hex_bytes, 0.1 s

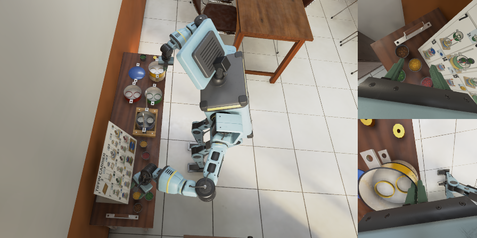R 42 1511 1240, 0 100 0, 100 0 3, 4. L -100 1461 296, -34 88 -32, -68 1 73, 67. Base. Camera 1586, 9 88 47, 100 -10 0

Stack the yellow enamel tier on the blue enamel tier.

7F2802776800800800FFF800800800800800800647800800800
